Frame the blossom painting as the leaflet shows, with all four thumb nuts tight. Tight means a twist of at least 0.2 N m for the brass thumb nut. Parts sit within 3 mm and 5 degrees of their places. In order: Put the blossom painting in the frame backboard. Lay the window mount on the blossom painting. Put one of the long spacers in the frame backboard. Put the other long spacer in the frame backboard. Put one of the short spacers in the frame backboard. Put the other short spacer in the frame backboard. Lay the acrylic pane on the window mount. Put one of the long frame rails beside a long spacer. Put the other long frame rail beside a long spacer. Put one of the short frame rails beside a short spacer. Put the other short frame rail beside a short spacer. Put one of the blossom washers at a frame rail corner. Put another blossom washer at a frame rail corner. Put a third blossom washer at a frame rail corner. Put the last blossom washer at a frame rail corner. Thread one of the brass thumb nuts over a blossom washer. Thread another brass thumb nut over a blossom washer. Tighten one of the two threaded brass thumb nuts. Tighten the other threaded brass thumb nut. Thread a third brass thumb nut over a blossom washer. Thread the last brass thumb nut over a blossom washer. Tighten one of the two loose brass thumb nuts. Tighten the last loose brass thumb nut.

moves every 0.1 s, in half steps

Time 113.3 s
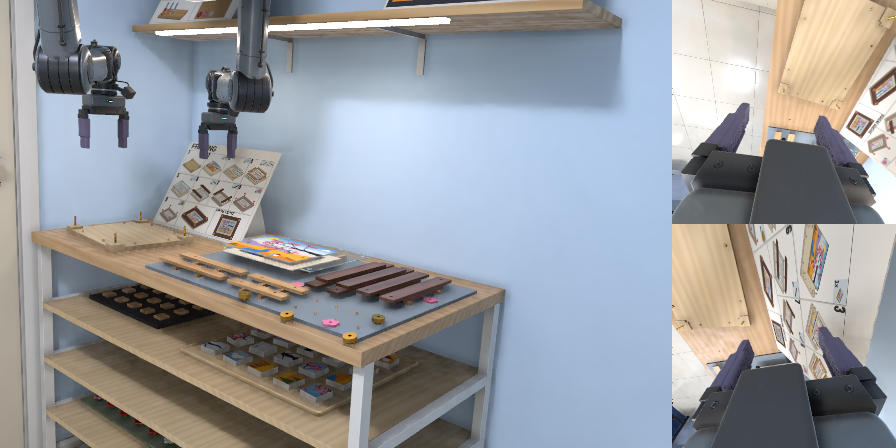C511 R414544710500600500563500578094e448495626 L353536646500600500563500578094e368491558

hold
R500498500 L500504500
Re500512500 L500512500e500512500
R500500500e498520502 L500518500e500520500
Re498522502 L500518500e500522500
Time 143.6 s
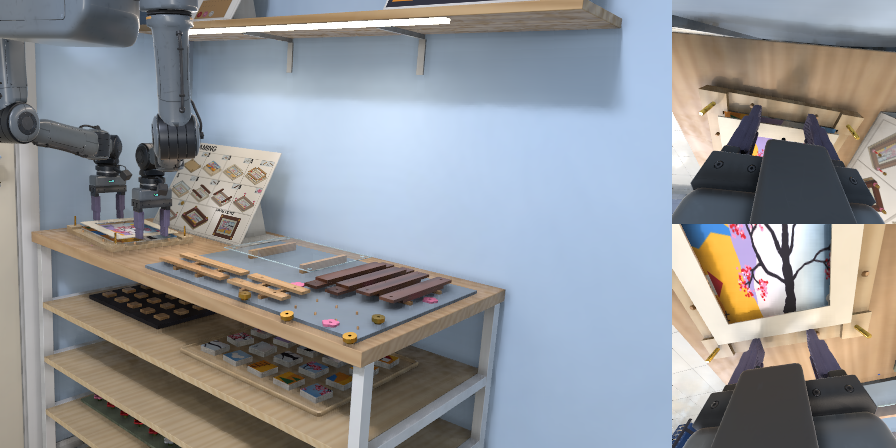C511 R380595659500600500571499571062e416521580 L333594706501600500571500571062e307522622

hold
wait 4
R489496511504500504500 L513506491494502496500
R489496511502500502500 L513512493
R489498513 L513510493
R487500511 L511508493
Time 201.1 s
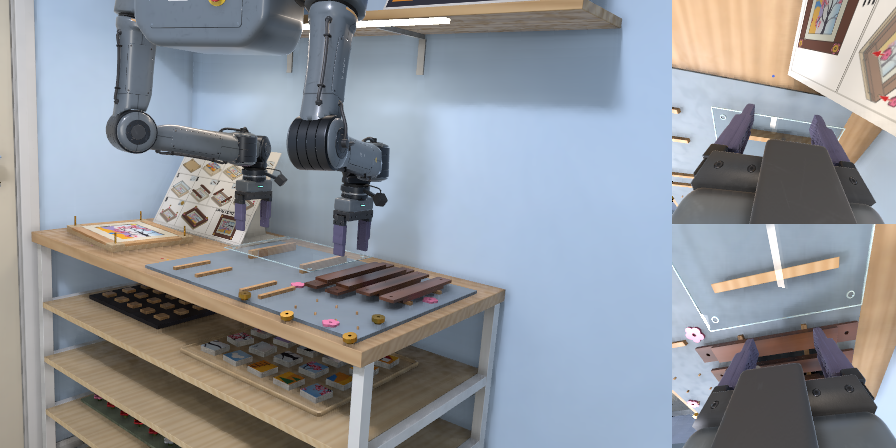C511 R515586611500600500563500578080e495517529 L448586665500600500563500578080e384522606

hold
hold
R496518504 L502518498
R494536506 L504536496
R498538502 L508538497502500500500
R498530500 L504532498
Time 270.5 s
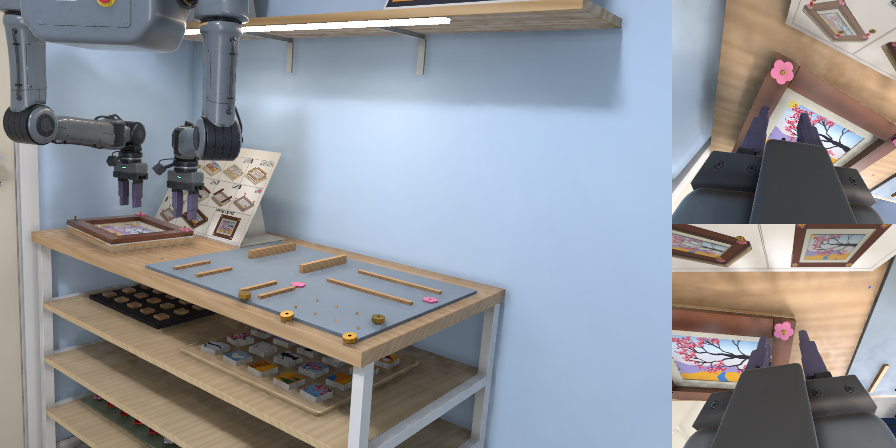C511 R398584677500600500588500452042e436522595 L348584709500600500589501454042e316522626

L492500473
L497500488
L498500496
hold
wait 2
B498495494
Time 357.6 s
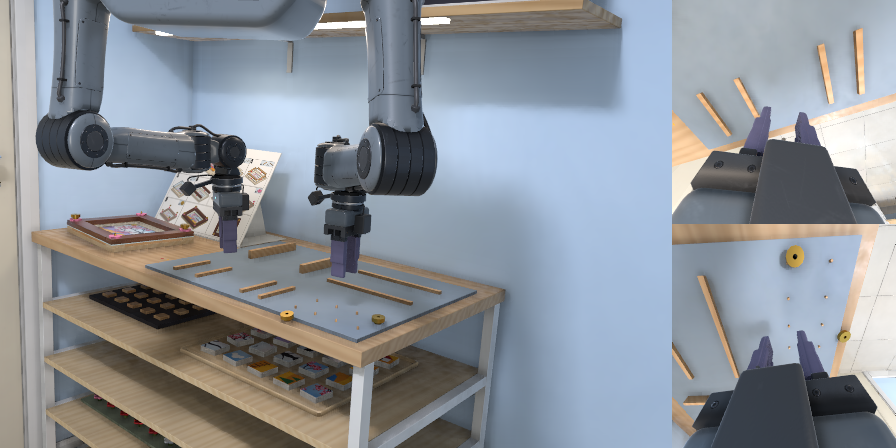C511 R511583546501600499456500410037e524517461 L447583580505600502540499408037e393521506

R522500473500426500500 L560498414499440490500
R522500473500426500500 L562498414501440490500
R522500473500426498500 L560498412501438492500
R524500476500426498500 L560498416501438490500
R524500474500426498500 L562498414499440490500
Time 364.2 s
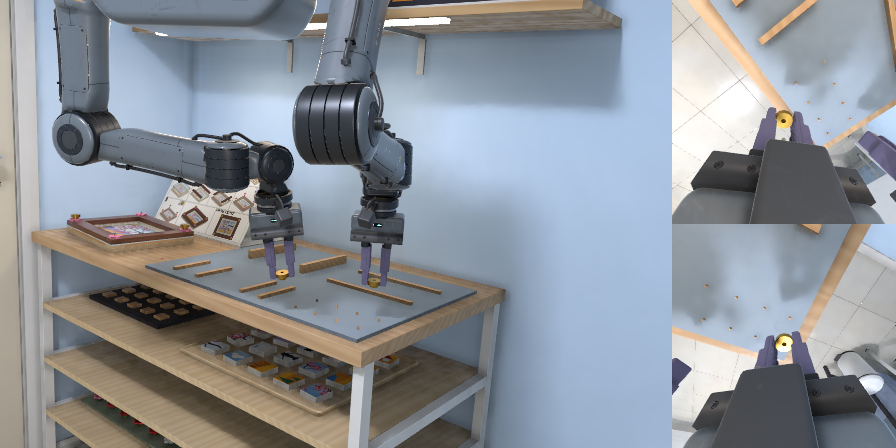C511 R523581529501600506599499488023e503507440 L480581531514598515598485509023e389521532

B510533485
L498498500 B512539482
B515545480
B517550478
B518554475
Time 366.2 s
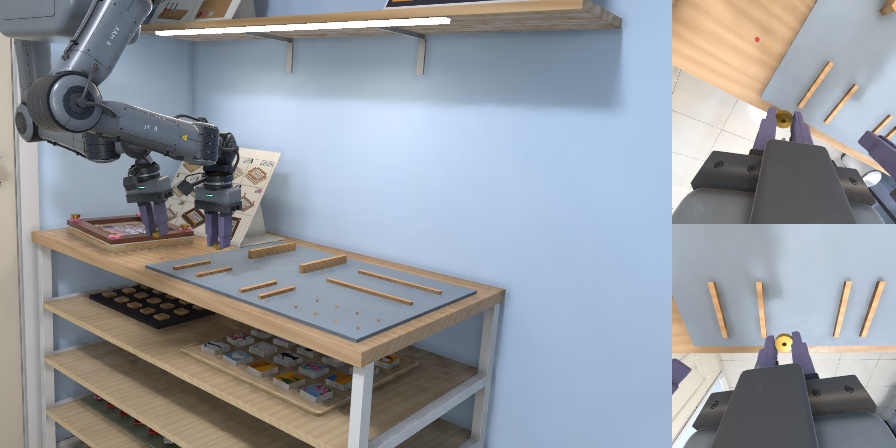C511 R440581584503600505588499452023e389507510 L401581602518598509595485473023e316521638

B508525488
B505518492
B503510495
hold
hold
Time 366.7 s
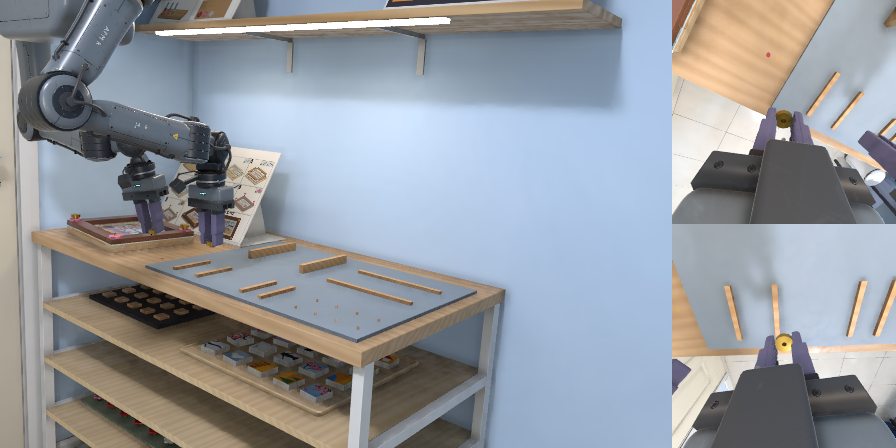C511 R435581589504600505587499450023e382507516 L397581609519598509594485470023e313521646

L502500498
hold
hold
hold
hold
hold
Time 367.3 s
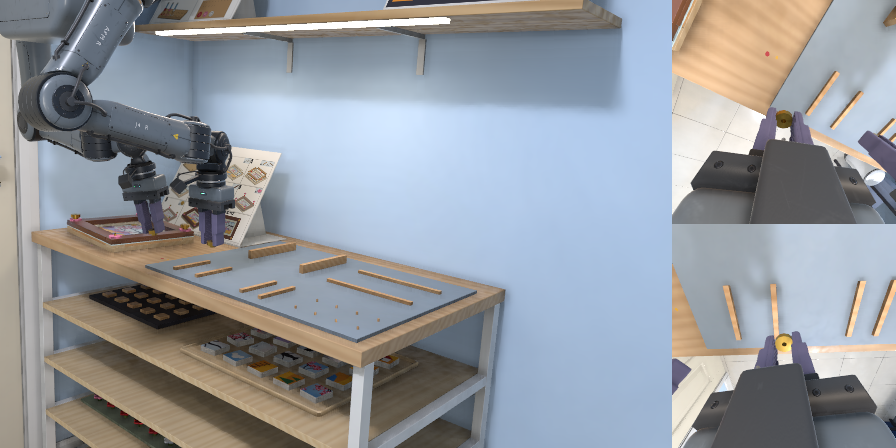C511 R436581589504600505587499450023e382507516 L397581608519598509594485470023e313521646

L493500516500498500500
L486500535498496502500
L476500561498492502500
R496500502500498500500 L467502580498490502500
R485500511500490500500 L464502592498490504500
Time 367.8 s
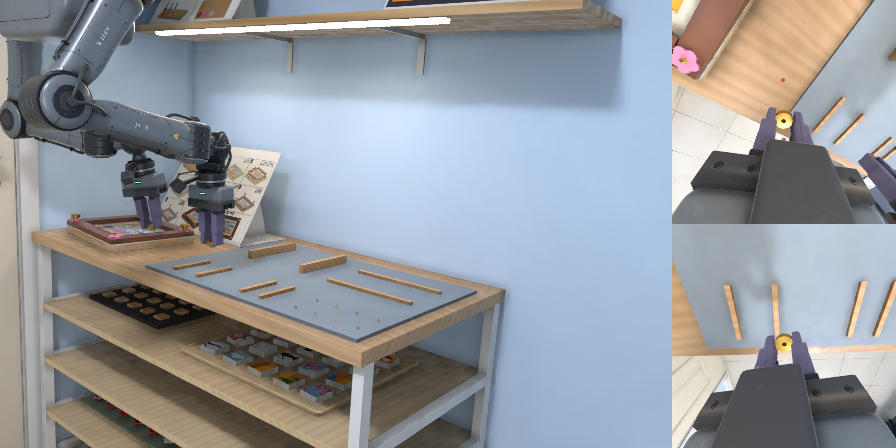C511 R435581589503600505587499451023e382507516 L391581623516598508596486476023e302520646

R470500522498478500500 L462502594498488504500
R449500539498462500500 L464502596498488504500
R428500551498450500500 L463502598498488504500
R416500559498442500500 L461500598498488504500
R414500560498438500500 L461500600498486504500
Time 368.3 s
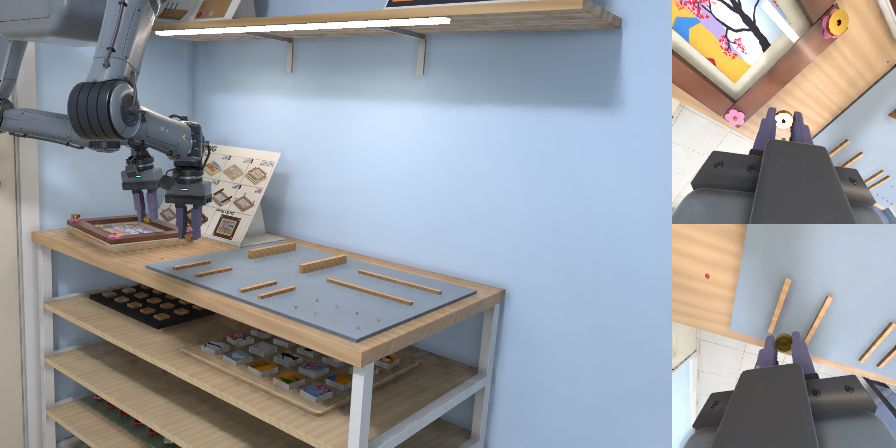C511 R418581602503600504600497493023e405509511 L380581649512599506599489488023e288518631

R412502562498436502500 L461500602498486504500
R410502562498436502500 L461502600498488504500
R410500564498438502500 L459502598498488504500
R414500562498438500500 L459502598498488506500
R412500562498438500500 L461500598498488506500
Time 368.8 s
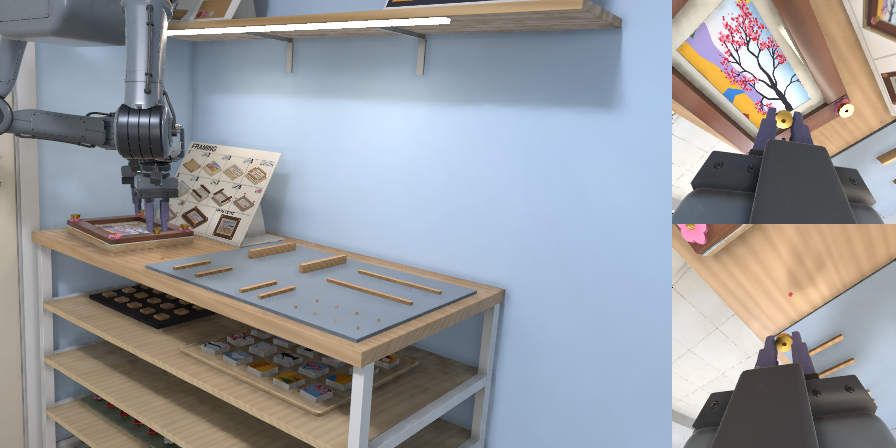C511 R394582618501600502586498551023e415517530 L369581677507600504600493499023e295518618

R412500564498436502500 L461500600498488504500
R412498564498436502500 L462500596498488504500
R412498560498438500500 L462500596498488504500
R416500559498440500500 L461500598498488504500
R424500555498444500500 L461500598498486504500
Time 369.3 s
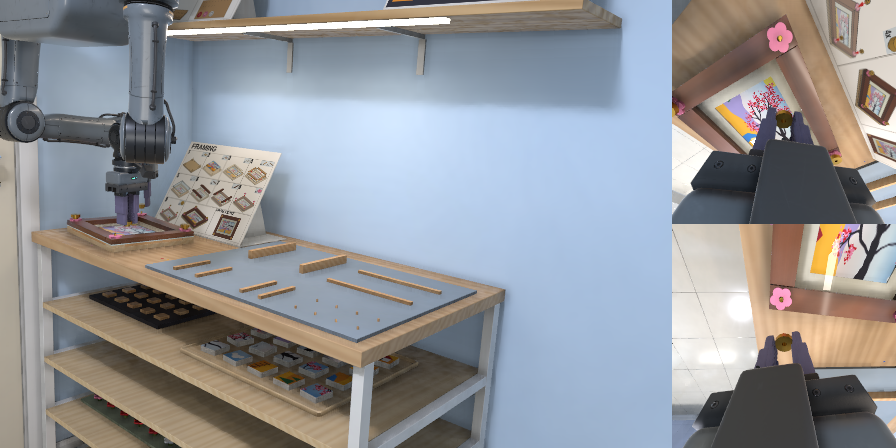C511 R372582634501600500547499588023e408522555 L360582701504600502599496510023e309521624

R439504544498456500500 L464500592498488504500
R456510529498468502500 L466502586498490504500
R477516514500482502500 L473506570498490504500
R492518505 L478510553500492504500
R498512500 L488516529
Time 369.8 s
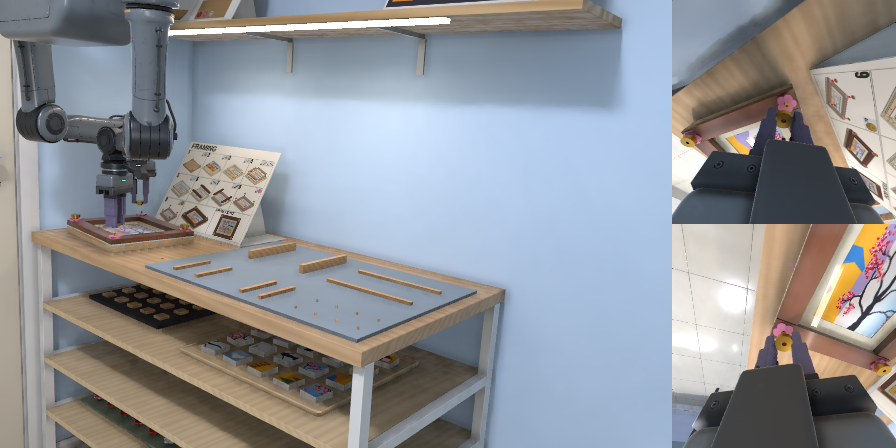C511 R362585641500600500523500597023e406521567 L351583723500600500598500520023e317522639

R500504500 L495518512
L500512502500500500500
hold
R500500500
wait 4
R500500498
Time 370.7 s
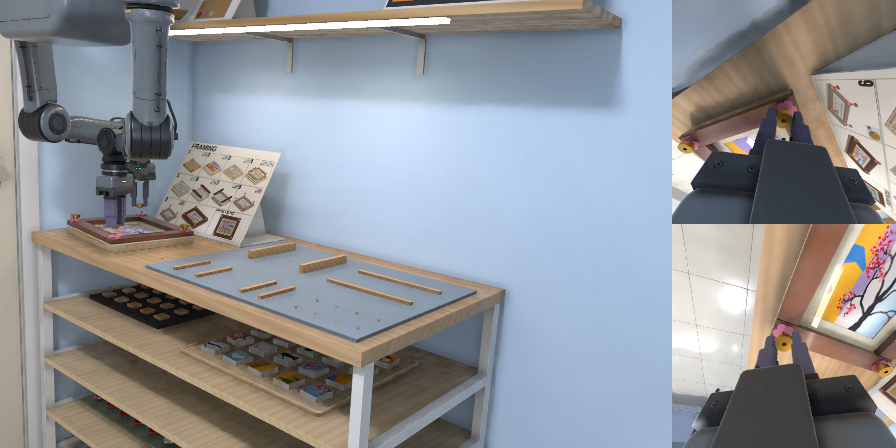C511 R362586641500600500523500597023e406521567 L351586724500600500598500520023e318521641

hold
hold
hold
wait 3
R500508502 L504502502
R500516502 L506504502
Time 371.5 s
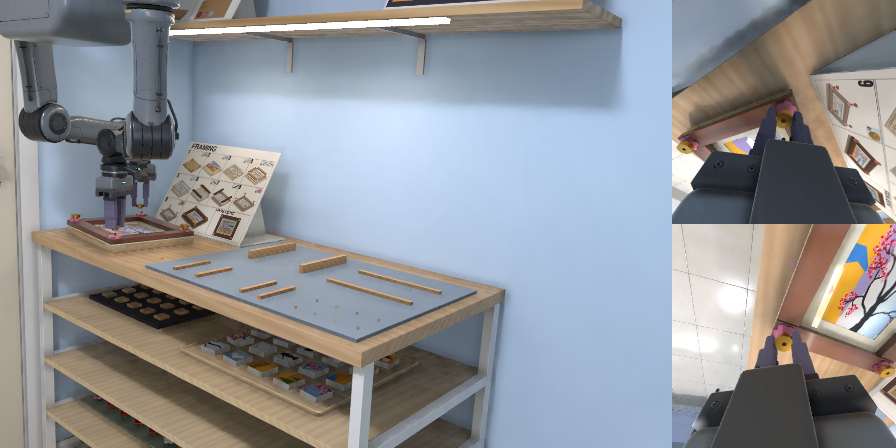C511 R362587641500600500523500597023e406521568 L351586724500600500598500520023e318521641

R502516502 L506506502
R502512500 L502506502
R500508500 L500506500
R500508500 L500506500
L500508500
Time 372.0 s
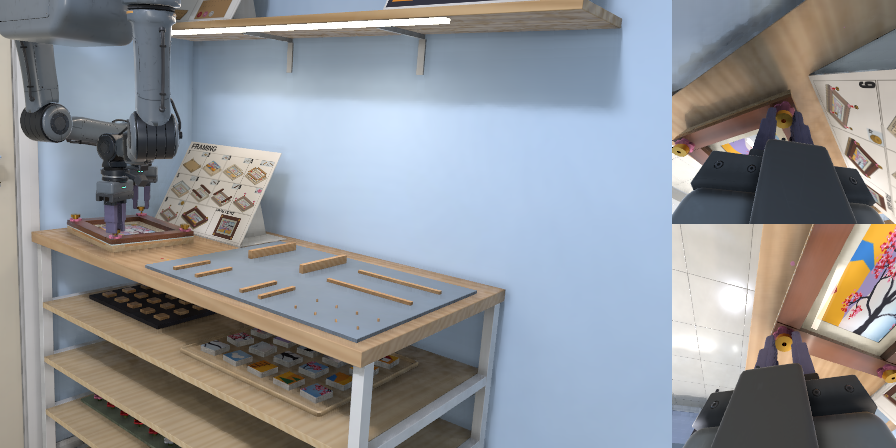C511 R362589641500600500523500597023e408521569 L352588724500600500598500520023e319521641

L500510502
L500508502
L498506500
hold
hold
R500502502502544500500 L500502502500540500500
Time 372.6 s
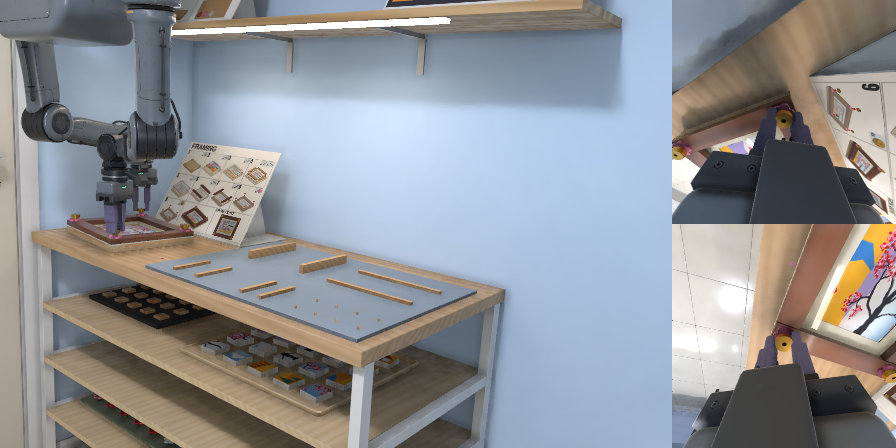C511 R362589641500600500528500596023e408521569 L352589724500600500599500516023e319521641

R500504502502588500500 L500502502500580500500
R500504502502604500500 L500502502502596500500
R500502502500606500500 L500502500502596500500
R500502502500606500500 L500502500500596500500
R500502502502606500500 L500502500500596500500
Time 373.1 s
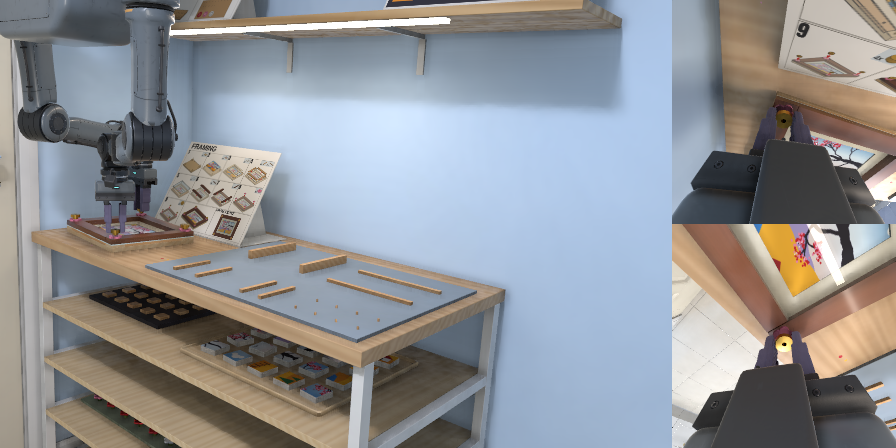C511 R362589641500600500595500531023e407521564 L352589724500600500575500433023e317521642

R502502502502606500500 L500502500500596500500
R502502502502604500500 L500502500500596500500
R502502502500606500500 L500502500500598500500
R502502502500606500500 L500502500500598500500
R502502502502606500500 L500502500502596500500
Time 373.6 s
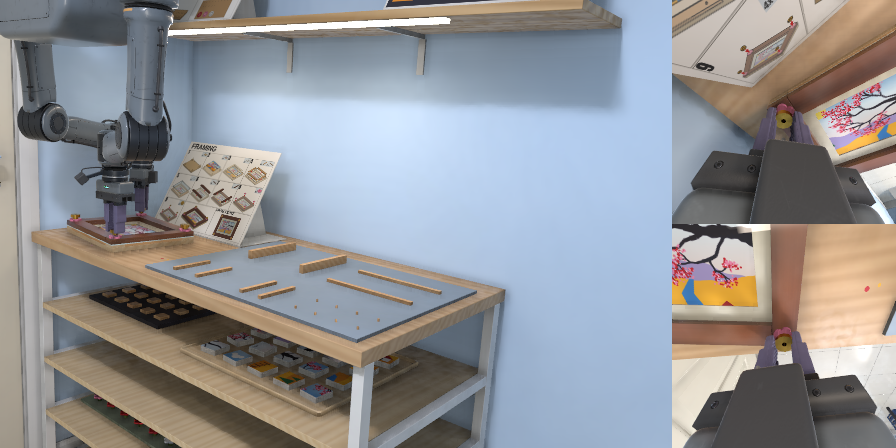C511 R362589641500600500584500445023e404521563 L352589724500600500502500400023e315521645

R502502502502606500500 L500502500500590500500
R502502502500606500500 L500502500500556500500
R502502502500604500500 L500502500500520500500
R502502500502604500500 L500502500500504500500
R502502500502606500500
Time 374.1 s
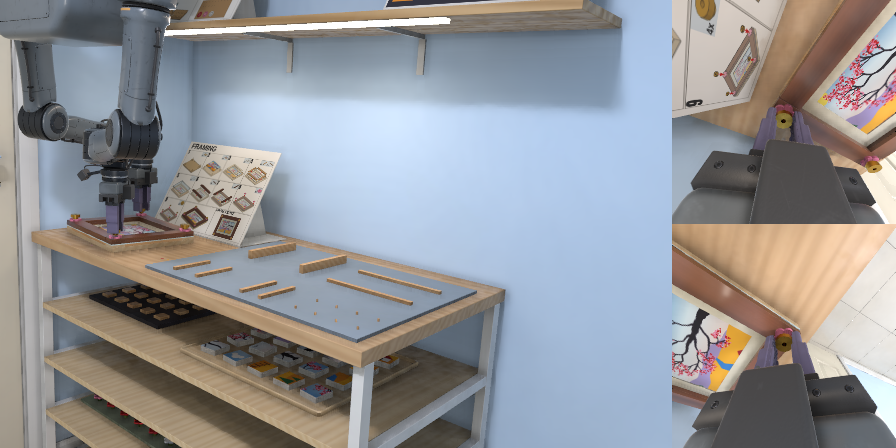C511 R362589641500600500490500400023e399521564 L352589724500600500460500408023e314521648

R502502500500606500500e474496506
R502502500500598500500
R502502500500562500500
hold
hold
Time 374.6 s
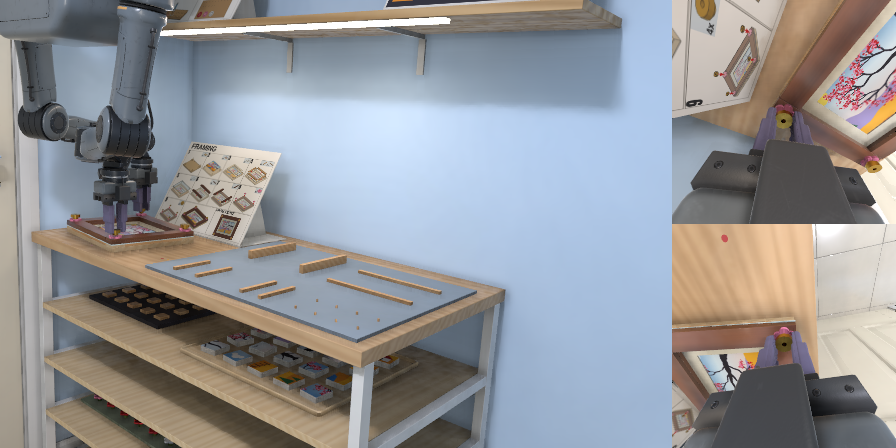C511 R362589641500600500437500422023e394520565 L352589724500600500460500408023e314521648

R502504500500500500510 L500502500500500500510
hold
hold
hold
hold
R498500500500498500500
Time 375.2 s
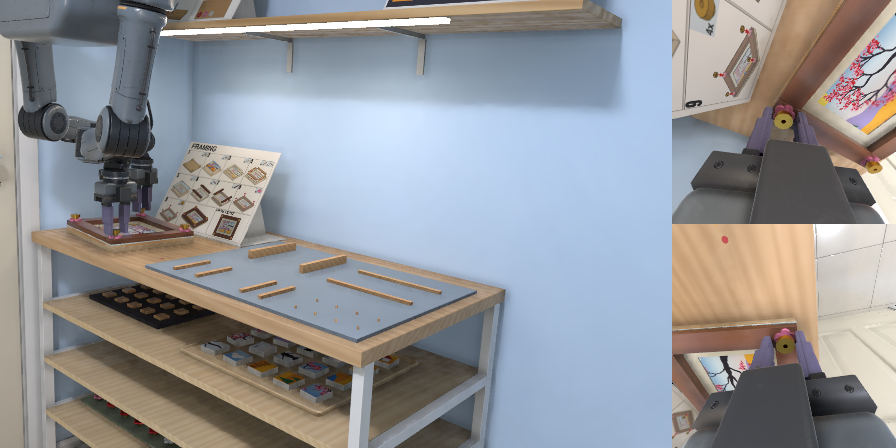C511 R362590641500600500437500422033e393520565 L352590724500600500460500408033e314521648

R498498500500492500500 L498500500500494500500
R500498500500456500500 L500500500500456500500
R500500500500416500500 L500500500500416500500
R502500498500400500500 L502500498500400500500
R500500500500398500500 L500500500500398500500
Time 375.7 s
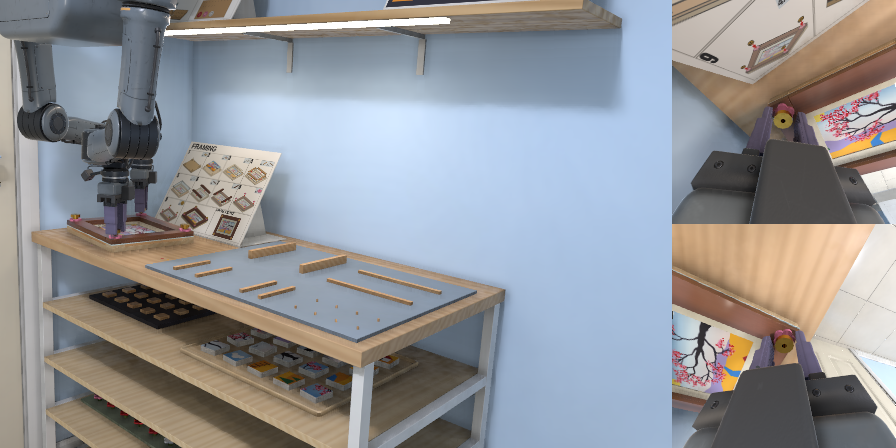C511 R362590641501600500495500400033e399521564 L352590723500600500522499402033e315521644

R500500502500398500500 L500500502500398500500
R500500500500398502500 L500500500500400502500
R500500500500398502500 L500500500500400502500
R500500500500398500500 L500500500500398500500
R500500500500398500500 L500500500500398500500
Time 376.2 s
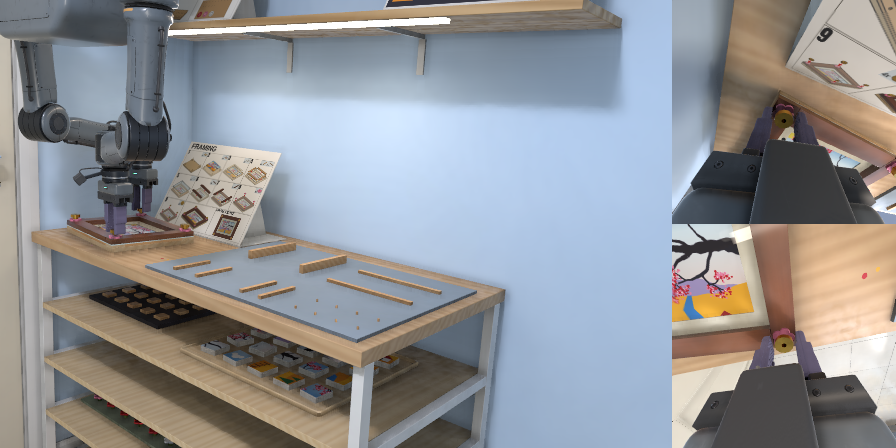C511 R362590641501600500581500441033e404522563 L352590724501600500593499464033e317521641

R500500500498400500500 L500500500500398502500
R500500500498400500500 L500500500500398502500
R500500502500398502500 L500500502500400500500
R500500500500398502500 L500500500500400500500
R500502498500400500500 L500500500500398502500
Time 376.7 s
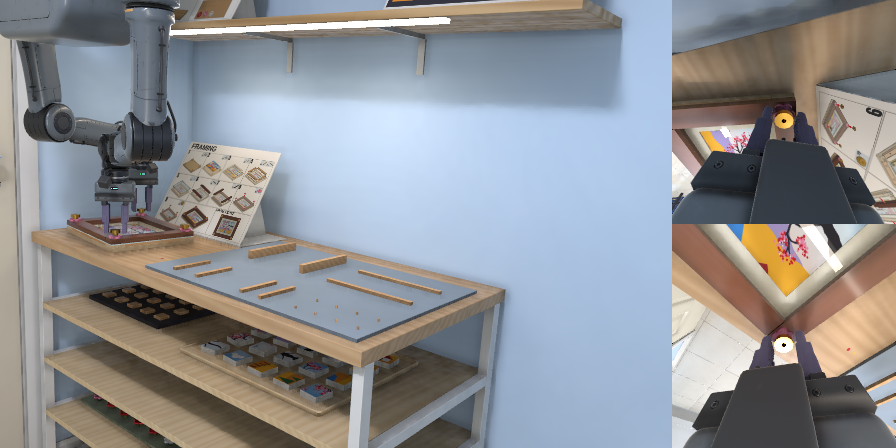C511 R362590641500600500594500534033e407522563 L352590724501600500582500557033e321521641

R500502500500398500500 L500500500500398502500
R500500502498398500500 L500500500500398500500
R500498502498398500500 L500500500500398500500
R498500500500398500500 L500500502500400502500
R498500500500398500500 L500500500500400502500
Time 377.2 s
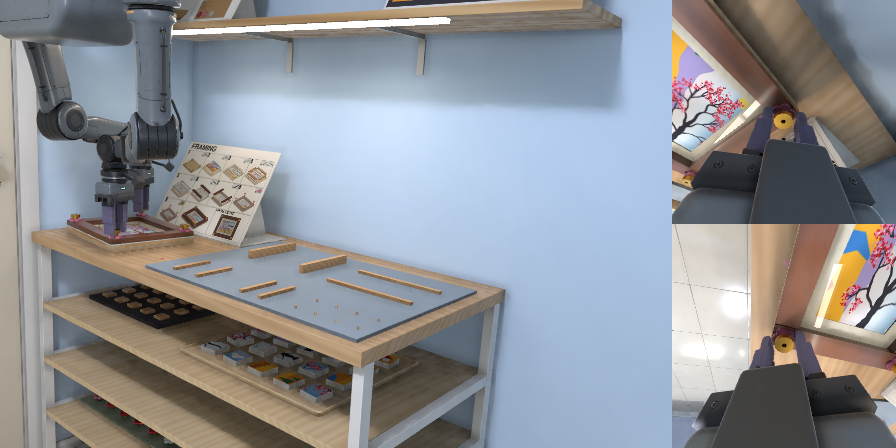C511 R362590641500600500524499597033e409521568 L352590724500600500498500600033e327520644

R500500500500406500500e506494532 L500500500500406500500
R500500500498444500500 L500500500500442500500
R502500500498482500500 L502500500500480502500
R498500498
hold
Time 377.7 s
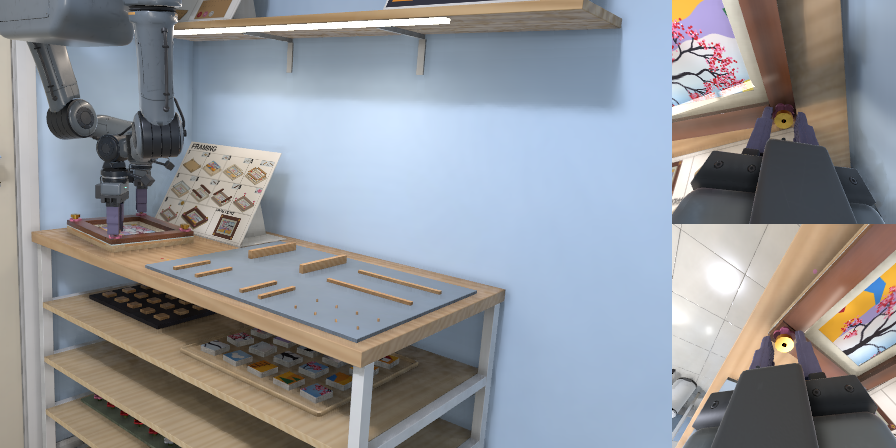C511 R362590641500600500489500599033e409520572 L352590724500600500463500593033e333519646

R500500502500500500467 L500500500500502500467
hold
hold
hold
hold
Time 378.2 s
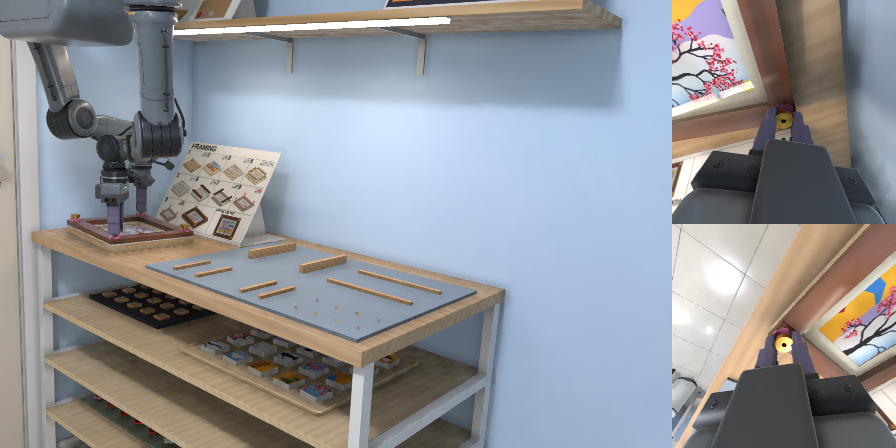C511 R362590641501600500488500599023e409520572 L352590724500600500463500593024e333519646

L500500500
R500500502502502500500 L500500500500506500500
R500500502502510500500 L500500500500544500500
R500500502500518500500 L500500500500582500500
R500500502500514500500 L500500500498600500500
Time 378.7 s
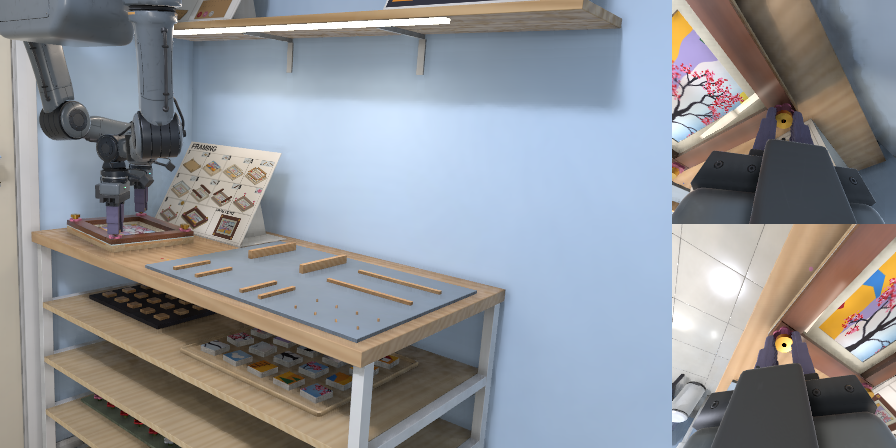C511 R362590641501600500497500600023e409520572 L352590724500600500504500600023e329520645

L500500500498604500500
L500500500500604500500
L500500500500604500500
L498500500500604500500
L498500500500604500500
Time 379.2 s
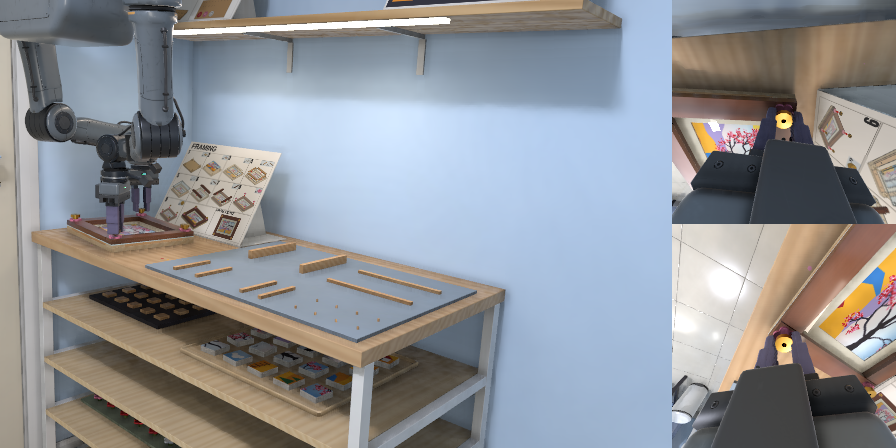C511 R362590641501600500498500600023e409521572 L352590724500600500586500552023e321521642

L498500500500602500500
L500500500500604500500
L498500500500604500500
L498500500500602500500
L498500500500604500500
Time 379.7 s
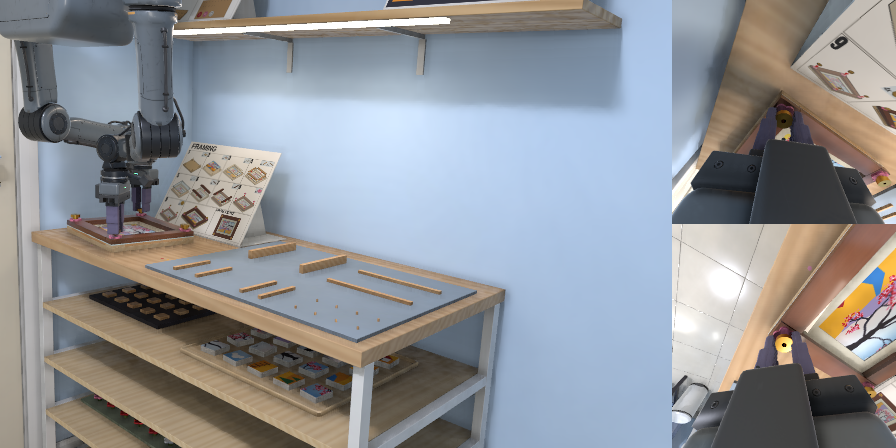C511 R362590641501600500498500600023e409521572 L352590724500600500594500467023e317521641

L498500500500604500500
L498500500500604500500
L498500500500602500500
L498500500500602500500
L498500500500604500500
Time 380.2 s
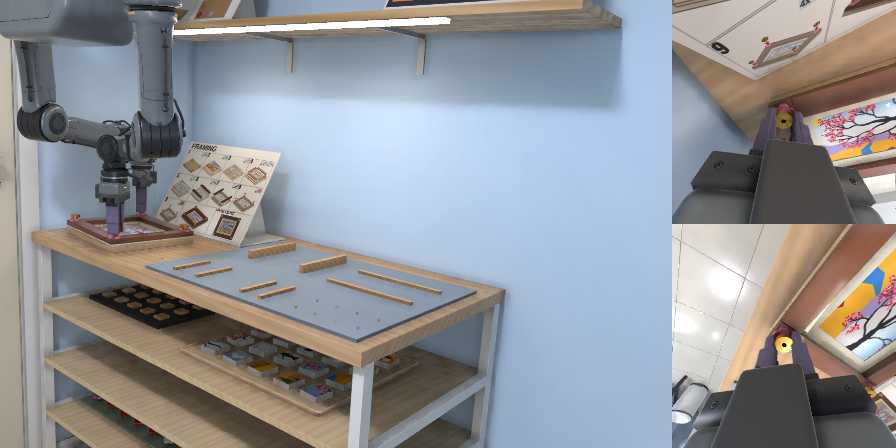C511 R362590641501600500498500600023e409521572 L352590724500600500516500401023e315521644

L498500500500604500500
L498500500500596500500
L498500500500560500500
L498500500500522500500
hold
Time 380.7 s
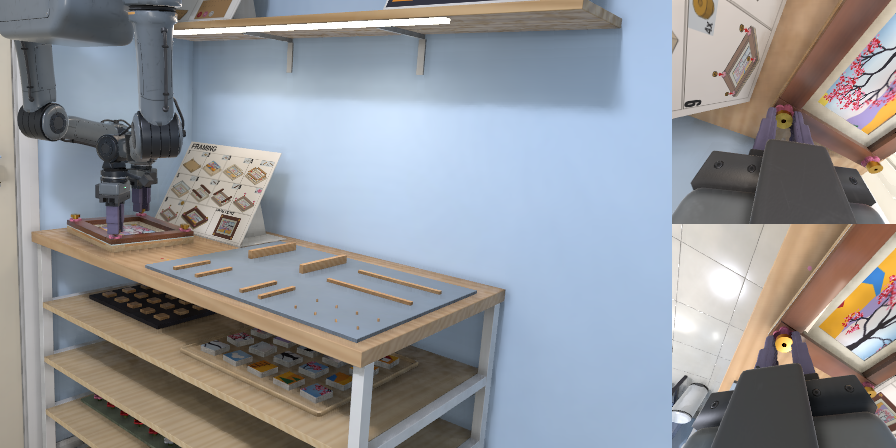C511 R362590641501600500498500600023e409521572 L352590724500600500460500408023e313521648

hold
R500500502500500500510 L498500500500500500510
hold
hold
hold
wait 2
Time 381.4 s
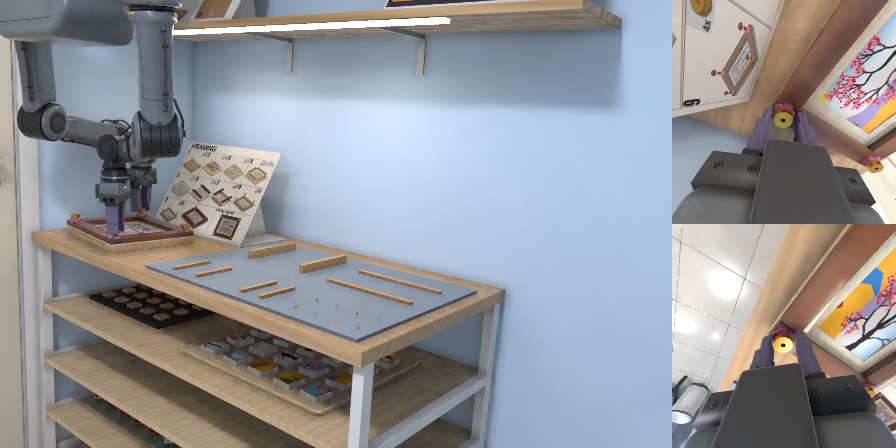C511 R362590641501600500498500600033e409520572 L352590724500600500460500408033e313521648

R500500498500476500500 L502500502500476500500
R500500498500434500500 L500500502500434500500
R500500500500406500500 L500500500500406500500
R502500502500398500500 L500500498500398500500
R500500500500398500500 L502500500500398500500
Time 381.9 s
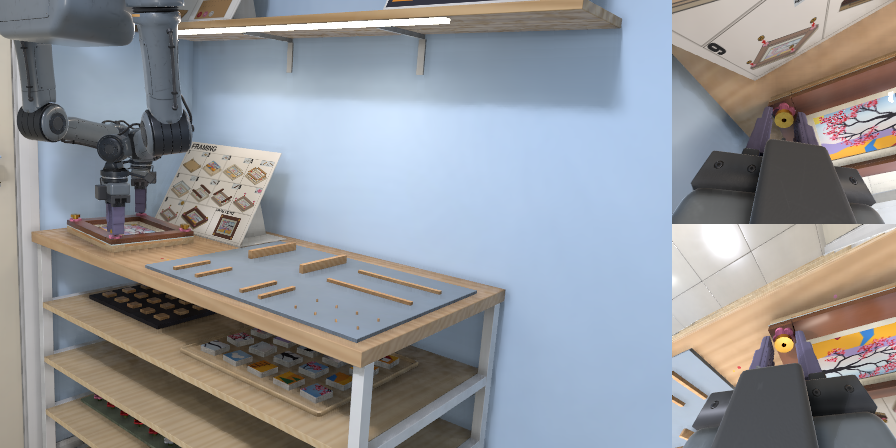C511 R362590641501600501432500573033e412519579 L352590724500600499531499405033e315521644

R500500500498398500500 L502500500500398500500
R500500500498398500500 L500500500500398502500
R500498502498400500500 L498500500500398502500
R502500500498400500500 L500500500500398500500
R500500500498398502500 L500500500500398500500
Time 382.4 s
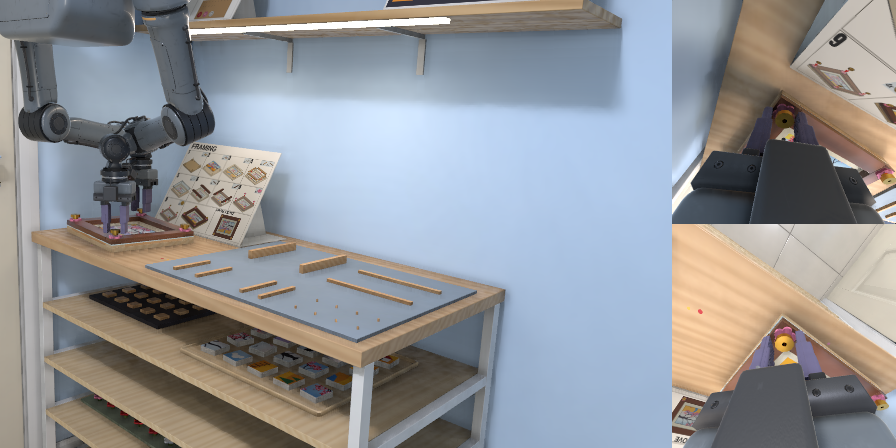C511 R362590641501600500400501494033e420513594 L352590724501600499593499464033e317521641

R500500500500398502500e523474540 L502500500500400502500
R500500500500398500500 L500500500500400502500
R500500498500422500500 L498500500500422500500
R500500500500464500500 L500500500500462500500
R500500500498492500500
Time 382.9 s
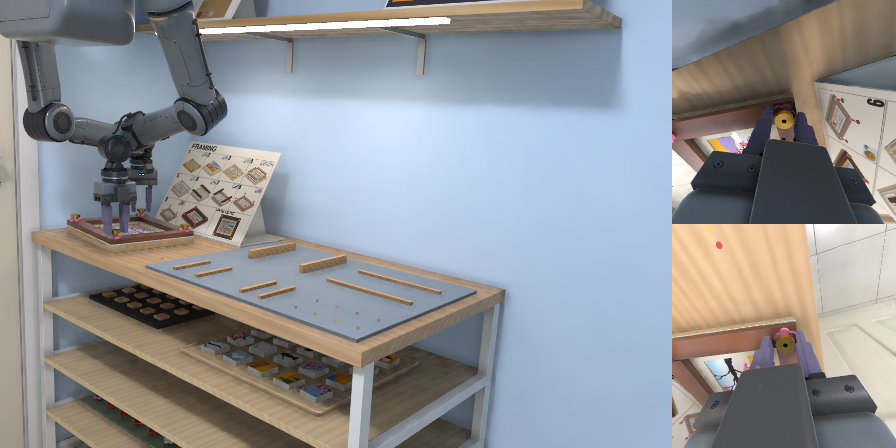C511 R362590641501600501431501428033e424507602 L352590724501600500593500537033e320521641

hold
hold
R500500500500500500467 L500500500500502500467
hold
hold
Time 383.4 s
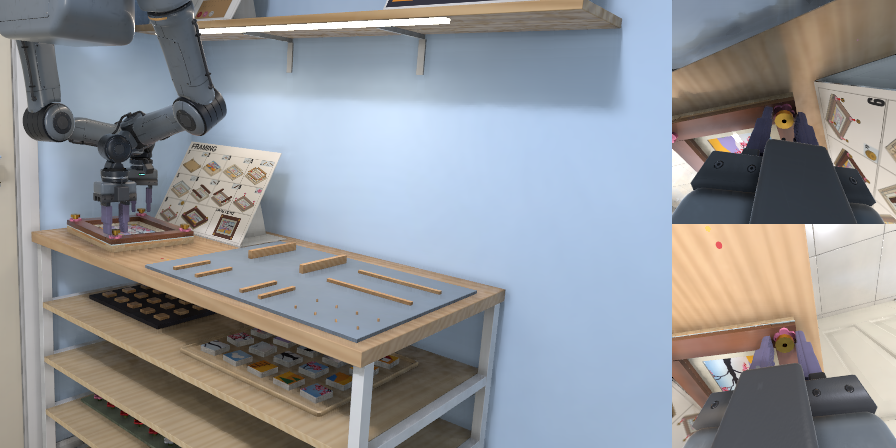C511 R362590641501600500431500427026e424507603 L352590724500600499593500537033e320521641

hold
hold
hold
R500500502502524500500 L500500500500522500500
R500500502502566500500 L500500500500564500500
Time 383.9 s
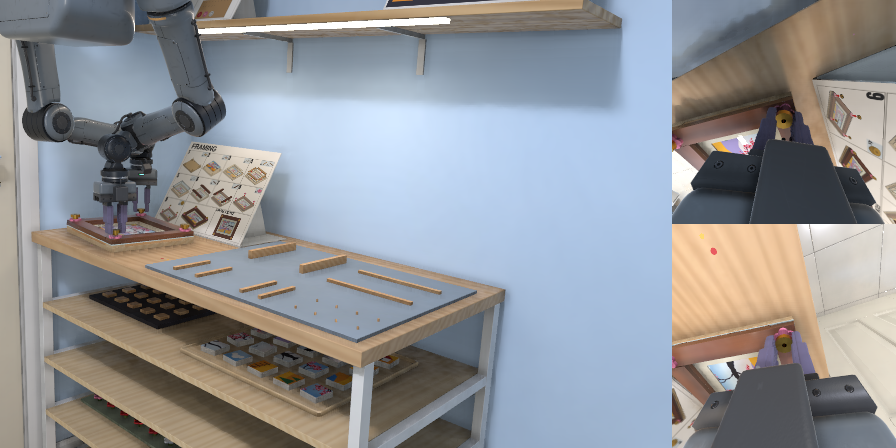C511 R362590641500600500422500438023e424507602 L352590724500600500597500524023e320521641

R500500502500592500500e483528459 L500500500502594500500
R500500502502600500500 L500500502502602500500
R500500502502602500500 L500500502500602500500
R500500502500602500500 L500500502500602500500
R500500502500602500500 L500500502500604500500
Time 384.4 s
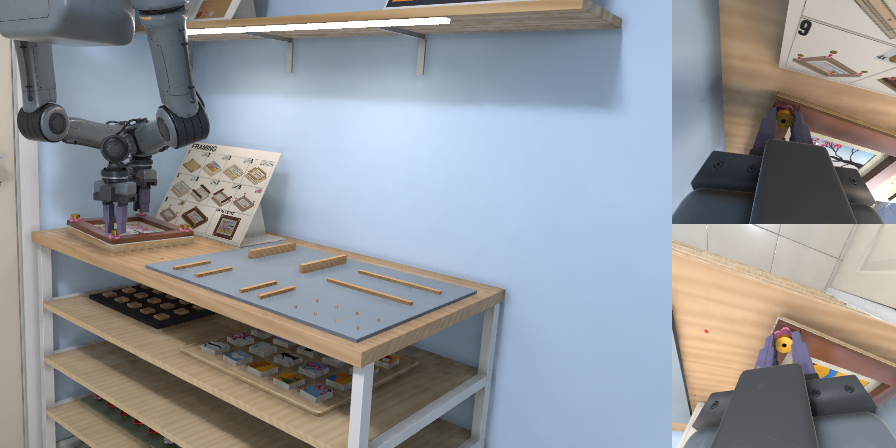C511 R362590641500600500404500528023e418514590 L352590724500600500574500433023e316521642

R500500502502602500500e470524444 L500500502500604500500
R500500502502602500500 L500500500500602500500
R500500502500602500500 L500500500500602500500
R500500502500600500500 L500500500500602500500
R500500502500600500500 L500500502500602500500
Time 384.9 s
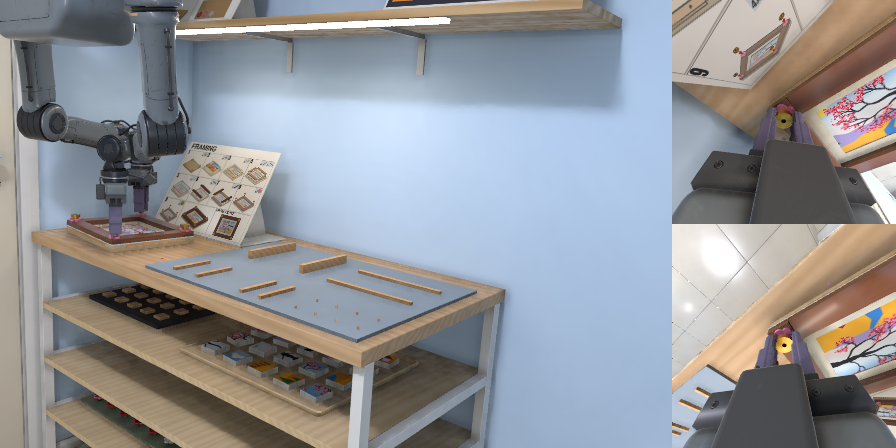C511 R362590641500600500470500595023e411520576 L352590724500600500485500401023e314521646

R500500502500600500500 L500500500500578500500
R500500502502600500500 L500500500500536500500
R500500500502602500500
R500500500500602500500
R500500500500600500500
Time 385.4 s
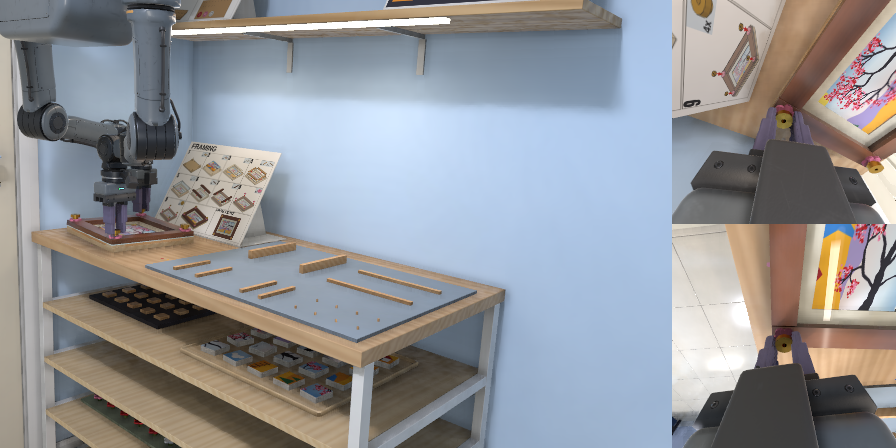C511 R362590641500600500554500584023e408521567 L352590724500600500460500408023e313521648

R500500500502600500500
R500500500500600500500
R500500500500600500500
R500500500502600500500
R500500500500600500500
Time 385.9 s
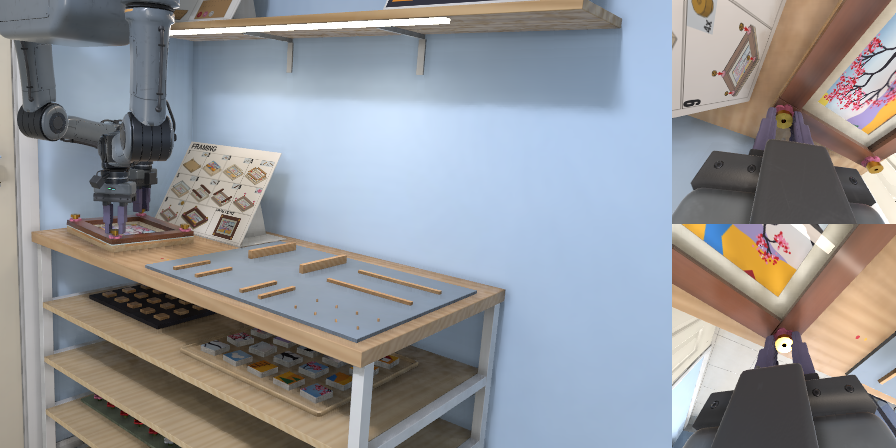C511 R362590641500600500600500503023e406522563 L352590724500600500460500408023e313521648

R500500500500578500500
R500500500500536500500
R500500500500508500500
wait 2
R500500500500500500510 L500500500500500500510
hold
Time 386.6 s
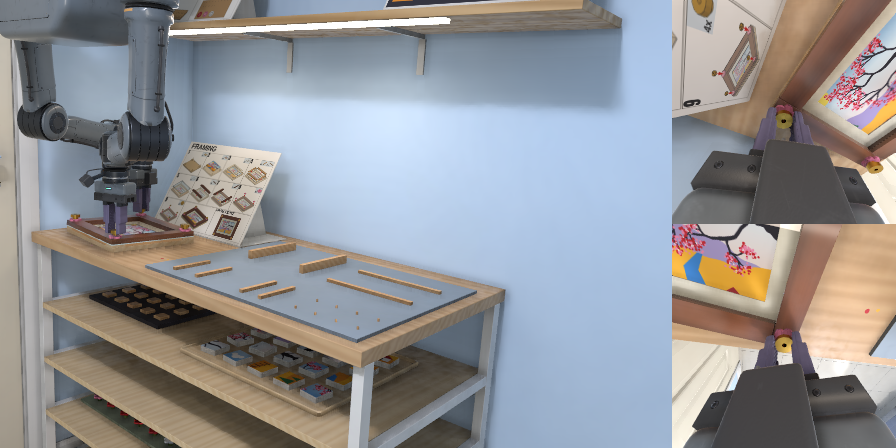C511 R362590641500600500595500468023e405522563 L352590724500600500460500408023e313521648

hold
hold
hold
hold
R500500500500476500500 L500498500500478500500
R500500500500434500500 L500500500500436500500
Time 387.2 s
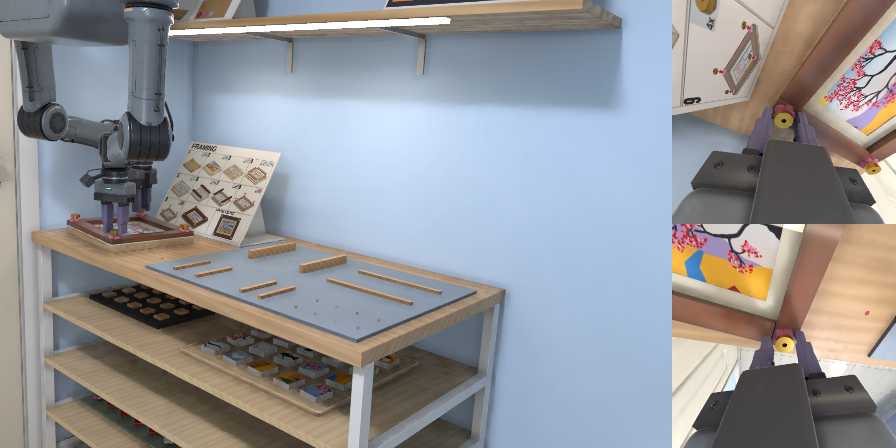C511 R362590641500600500597500475033e406522563 L352590724500600500467500406033e313521647

R502500500500406500500 L500500500500406500500
R500500500500398500500 L502500500500398500500
R500500500500398500500 L500500500500398500500
R500500502500398500500 L500500500500398500500
R500500500498400500500 L500500500500398502500
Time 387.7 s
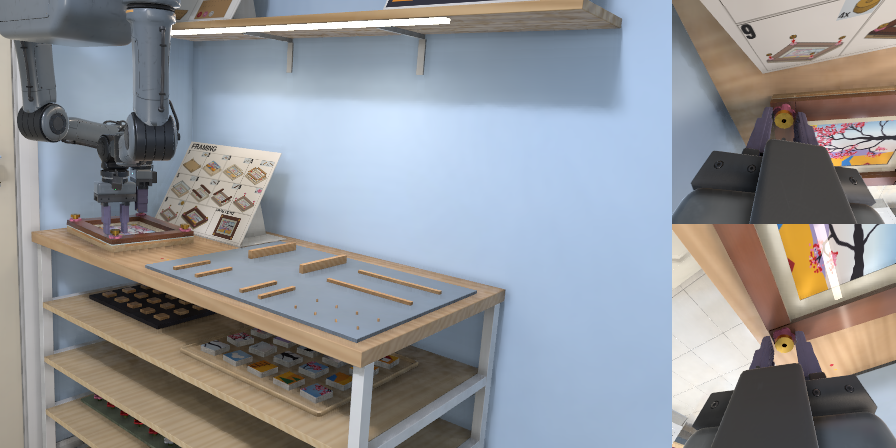C511 R362590641500600500583499556033e408521565 L352590724501600499549499413033e316521642

R500500500498400500500 L500500500500398502500
R500500500500398500500 L500500500502400500500
R500498500500398500500 L500500500502400500500
R500500500498400500500 L500500500500398500500
R500500502498398500500 L500500502500398500500
